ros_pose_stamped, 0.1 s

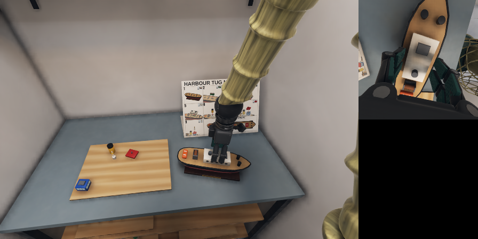R 544 -215 121, 0 0 -100, -97 26 0, 65. Camera 135 -10 660, 76 -8 -65, -11 -99 0
pose: {position: {x: 0.5444, y: -0.2148, z: 0.1215}, orientation: {x: 0.607, y: -0.794, z: 0.000, w: 0.000}}
gripper: {position: 0.0652}

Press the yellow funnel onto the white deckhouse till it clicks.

pose: {position: {x: 0.5505, y: -0.1959, z: 0.1549}, orientation: {x: 0.637, y: -0.771, z: -0.001, w: 0.002}}
